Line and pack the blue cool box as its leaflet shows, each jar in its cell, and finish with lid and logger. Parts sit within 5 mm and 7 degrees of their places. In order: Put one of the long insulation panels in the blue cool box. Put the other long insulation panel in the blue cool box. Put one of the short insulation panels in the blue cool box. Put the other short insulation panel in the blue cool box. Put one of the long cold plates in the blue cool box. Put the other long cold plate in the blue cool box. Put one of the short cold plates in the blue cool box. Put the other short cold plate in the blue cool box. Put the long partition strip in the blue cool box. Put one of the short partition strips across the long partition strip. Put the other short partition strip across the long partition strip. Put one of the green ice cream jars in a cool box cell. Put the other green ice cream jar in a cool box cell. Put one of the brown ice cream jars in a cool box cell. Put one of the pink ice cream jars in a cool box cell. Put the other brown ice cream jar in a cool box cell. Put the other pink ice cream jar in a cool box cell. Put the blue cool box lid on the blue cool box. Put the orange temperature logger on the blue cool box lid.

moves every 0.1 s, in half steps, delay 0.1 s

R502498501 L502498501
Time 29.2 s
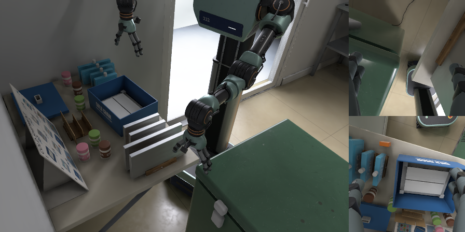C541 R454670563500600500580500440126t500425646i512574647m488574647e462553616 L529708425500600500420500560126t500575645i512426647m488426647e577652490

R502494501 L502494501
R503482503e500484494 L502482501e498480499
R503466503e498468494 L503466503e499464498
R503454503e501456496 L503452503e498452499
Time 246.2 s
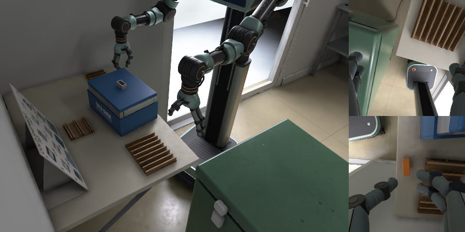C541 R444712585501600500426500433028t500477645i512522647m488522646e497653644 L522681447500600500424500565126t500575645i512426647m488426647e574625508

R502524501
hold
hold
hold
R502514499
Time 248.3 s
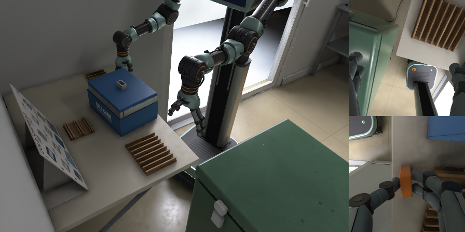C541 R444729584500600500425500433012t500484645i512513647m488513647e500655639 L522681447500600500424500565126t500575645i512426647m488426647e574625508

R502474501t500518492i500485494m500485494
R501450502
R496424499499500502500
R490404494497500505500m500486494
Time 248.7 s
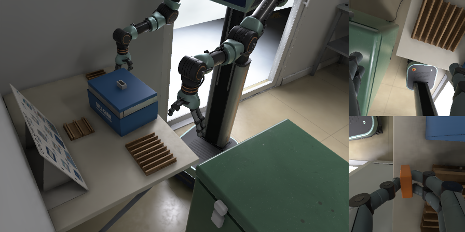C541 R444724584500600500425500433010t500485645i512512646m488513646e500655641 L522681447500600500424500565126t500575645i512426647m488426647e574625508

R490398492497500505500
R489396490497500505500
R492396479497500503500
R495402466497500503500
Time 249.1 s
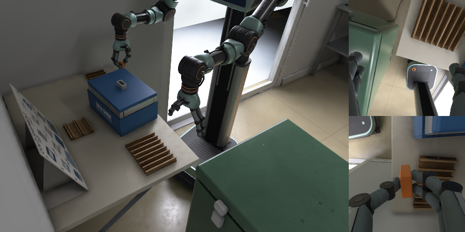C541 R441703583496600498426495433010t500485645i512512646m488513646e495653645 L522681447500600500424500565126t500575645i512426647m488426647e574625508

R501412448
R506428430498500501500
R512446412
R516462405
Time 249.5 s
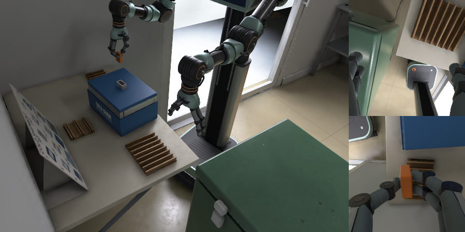C541 R441685572494600495426493434010t500485645i512512646m488513646e492652634 L522680447500600500424500565126t500575645i512426647m488426647e574625508

R519474400499500498500
R521482401
R521488401501500498500
R524490403503502497500
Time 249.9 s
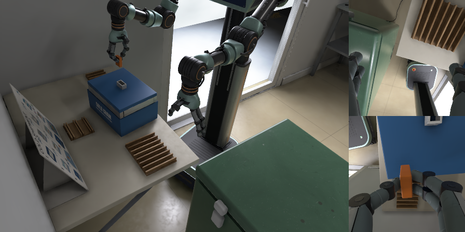C541 R444679550496600495425494434010t500485645i512512646m488513646e496649610 L522681447500600500424500565126t500575645i512426647m488426647e574625508

R525494400503502497500
R526502404503500497500
R519514431503500497500
R509520462
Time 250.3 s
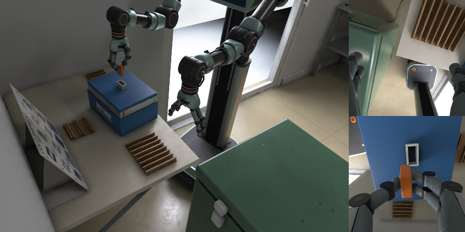C541 R449679529498600499425498434010t500485645i512512646m488513646e499640591 L522681447500600500424500565126t500575645i512426647m488426647e574625508

R502514485
hold
hold
hold
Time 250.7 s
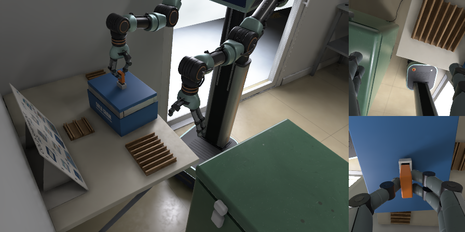C541 R450682523499600500425499434010t500485645i512512646m488513646e499637587 L522681447500600500424500565126t500575645i512426647m488426647e574625508

hold
hold
hold
hold
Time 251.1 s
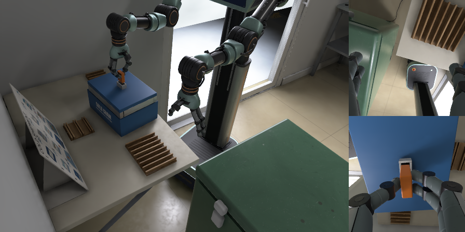C541 R450682523499600499425499434010t500485645i512512646m488513646e499637587 L522681447500600500424500565126t500575645i512426647m488426647e574625508

hold
R501500504
R501504504
R503508503
R503510503
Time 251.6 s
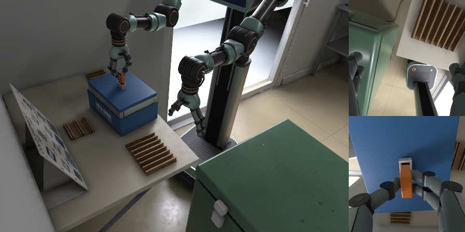C541 R450682524499600499425499434010t500485645i512512646m488513646e499637587 L522681447500600500424500565126t500575645i512426647m488426647e574625508

R503510503
R501508504
R501508502
R501510502
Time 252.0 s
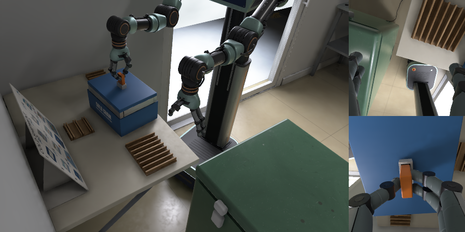C541 R450685524499600499425499434010t500485645i512512646m488513646e499638588 L522681447500600500424500565126t500575645i512426647m488426647e574625508

R501510504
R503508503
R503510503
R503510503
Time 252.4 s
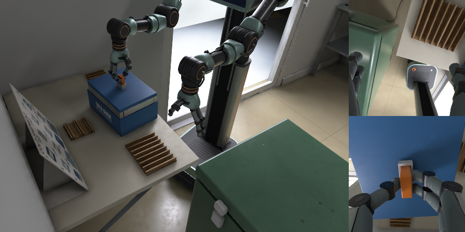C541 R450687524499600499425499434010t500485645i512512646m488513646e499638588 L522681447500600500424500565126t500575645i512426647m488426647e574625508

R501510502
R501508502
R501506502
hold
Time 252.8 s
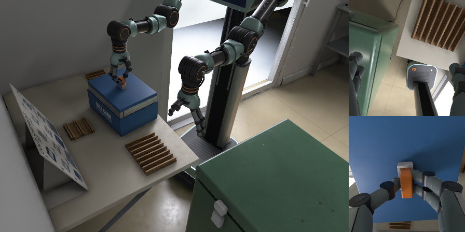C541 R450690524499600499425499434010t500485645i512512646m488513646e499638588 L522681447500600500424500565126t500575645i512426647m488426647e574625508

R501498502
R501498502
hold
hold
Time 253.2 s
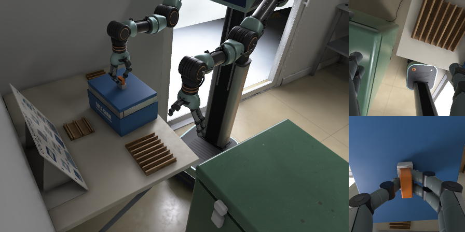C541 R450690524499600499425499434010t500485645i512512646m488513646e499638588 L522681447500600500424500565126t500575645i512426647m488426647e574625508

hold
hold
R501500504t500513495i500489496m500489496
Rt500505499i500496499m500496499
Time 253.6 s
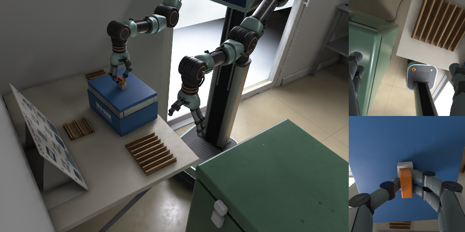C541 R450690524499600499425499434010t500485645i512512646m488513646e499638588 L522681447500600500424500565126t500575645i512426647m488426647e574625508

Rt500499500i500501500m500501500
R501496504t500498500i500502500m500502500
R501478504t500497500i500503500m500503500
R501456502t500501500i500499500m500499500
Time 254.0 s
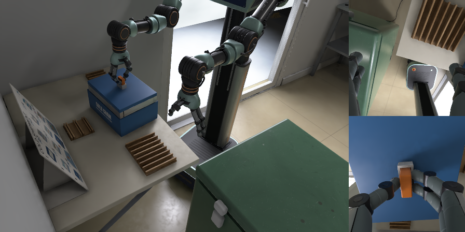C541 R450689524499600499425499434015t500483645i512514647m488515647e499638588 L522681447500600500424500565126t500575645i512426647m488426647e574625508

R502434501t500497500i500505500m500505500
R503422503t500488500i500514500m500513500
R502430501t500478500i500522500m500522500
R502452501t500476500i500525500m500524500
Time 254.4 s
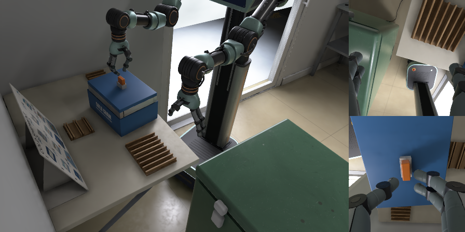C541 R450675524499600499425498434028t500476646i512522647m488522647e499637587 L522681447500600500424500565126t500575645i512426647m488426647e574625508

R501474502t500484500
hold
Rt500497500
Rm500502500
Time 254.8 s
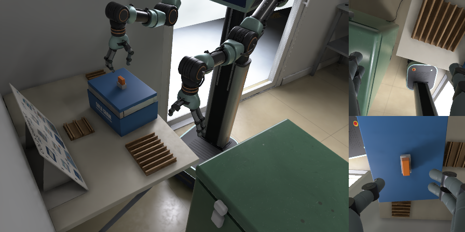C541 R450671524499600499425499434068t500457646i512542647m488541647e498635585 L522681447500600500424500565126t500575645i512426647m488426647e574625508

hold
hold
hold
hold
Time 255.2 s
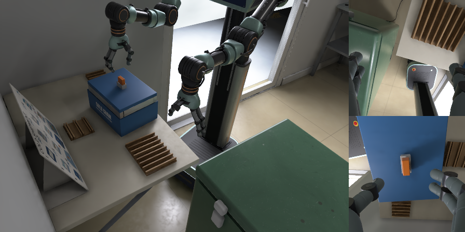C541 R450671524499600499425499434069t500456646i512543647m488543647e498635585 L522681447500600500424500565126t500575645i512426647m488426647e574625508

hold
hold
hold
hold
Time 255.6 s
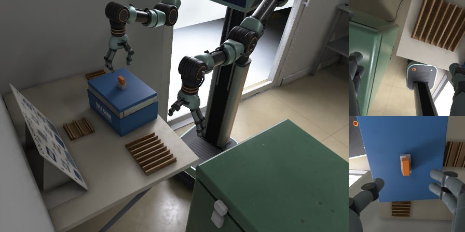C541 R450671524499600499425499434069t500456646i512543647m488543647e498635585 L522681447500600500424500565126t500575645i512426647m488426647e574625508

done
